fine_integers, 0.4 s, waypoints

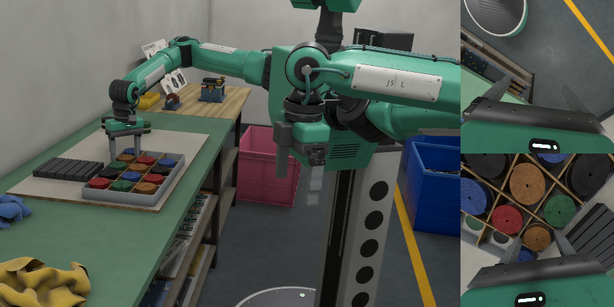R 565 -300 59, 0 0 -100, 95 31 0, 70. L 357 466 268, 0 0 -100, 0 100 0, 110. Base. Camera 726 1153 594, -32 -89 -34, -95 32 5
56541,-29955,5924,18459,25400,48,7005,35659,46622,26797,11,-31390,27,11000,0,0,0

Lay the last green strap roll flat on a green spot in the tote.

55169,-34577,9131,18453,25387,68,7005,35662,46665,26780,10,-31394,14,11000,-9,-14,2
